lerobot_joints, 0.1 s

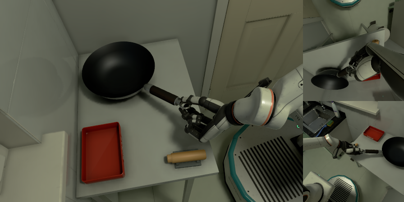R joints 2 6 130 127 -37 127, 557 -193 932, 47 -84 -26, 4 32 -95, 14, tips 22 47 176, 34 84 178, 9 81 178, -14 57 94, -30 56 84. Torso joints 465. Base. Camera 753 179 1611, -12 -53 -84, -94 33 -8
{"j1.pos": 1.7, "j2.pos": 6.0, "j3.pos": 130.2, "j4.pos": 126.6, "j5.pos": -36.6, "j6.pos": 126.7, "grip.pos": 10, "thumb_x.pos": 21.7, "thumb_y.pos": 47.0, "thumb_z.pos": 176.2, "index_x.pos": 33.7, "index_y.pos": 83.5, "index_z.pos": 177.9, "middle_x.pos": 9.3, "middle_y.pos": 80.6, "middle_z.pos": 177.8, "ring_x.pos": -14.0, "ring_y.pos": 57.1, "ring_z.pos": 93.7, "little_x.pos": -30.1, "little_y.pos": 55.5, "little_z.pos": 84.4, "t1.pos": 465.2, "forward.pos": 0.0, "left.pos": 0.0, "turn_left.pos": 0.0}

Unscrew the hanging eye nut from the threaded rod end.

{"j1.pos": 1.0, "j2.pos": 7.3, "j3.pos": 128.7, "j4.pos": 130.0, "j5.pos": -40.1, "j6.pos": 122.5, "grip.pos": 5, "thumb_x.pos": 21.7, "thumb_y.pos": 50.5, "thumb_z.pos": 176.2, "index_x.pos": 33.6, "index_y.pos": 79.0, "index_z.pos": 177.9, "middle_x.pos": 9.3, "middle_y.pos": 75.6, "middle_z.pos": 177.8, "ring_x.pos": -14.1, "ring_y.pos": 57.2, "ring_z.pos": 94.0, "little_x.pos": -30.2, "little_y.pos": 55.5, "little_z.pos": 83.8, "t1.pos": 465.1, "forward.pos": 0.0, "left.pos": 0.0, "turn_left.pos": 0.0}
